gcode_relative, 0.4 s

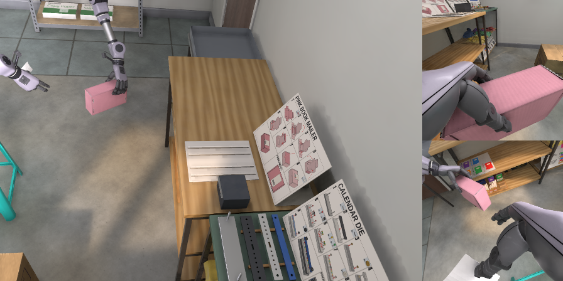R 195 -274 826, -62 38 -69, 77 45 -45, 96, tips 15 -8 123, 26 106 124, 5 106 125, -11 40 66, -27 38 59. L 303 66 704, 0 -51 -86, -100 -2 2, 68, tips 19 3 125, 23 -80 126, 5 -80 126, -14 -80 122, -37 -88 107. Base. Camera 1719 -627 2039, -45 51 -73, 63 76 14

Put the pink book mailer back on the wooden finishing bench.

T1 G91 G1 X-0.2 Y0.2 Z34.5
T2 G91 G1 X-0.2 Y-0.2 Z35.4 A0.0 B0.0 C0.0 S53.7
T2 M100 (little) 0.2 1.7 0.8
